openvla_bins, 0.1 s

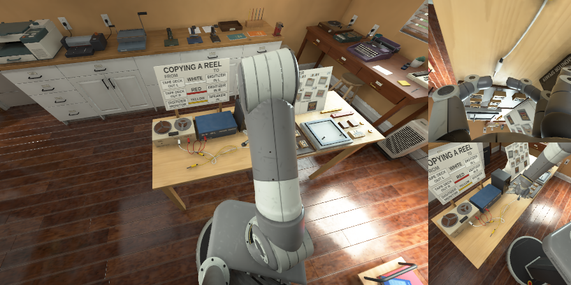R 276 9 917, 32 36 88, -43 -77 47, 26, tips 0 -26 158, 30 125 157, 0 23 160, -30 125 157. Camera 811, 0 -57 -82

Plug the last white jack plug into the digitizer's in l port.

128 129 130 128 128 128 44 128 128 128 128 128 128 128 128 128 128 128 128
